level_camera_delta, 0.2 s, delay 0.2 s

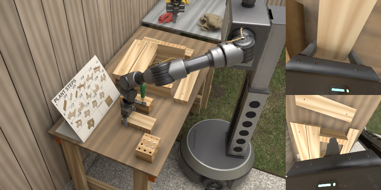R 202 1023 1735, 0 100 0, 100 0 6, 0. L -78 1319 1159, 0 100 0, -41 0 -91, 89. Base. Camera 1338, 0 70 72, 100 0 0

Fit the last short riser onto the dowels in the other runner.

R480502443482466506540 L500404500500500500484 B500500500
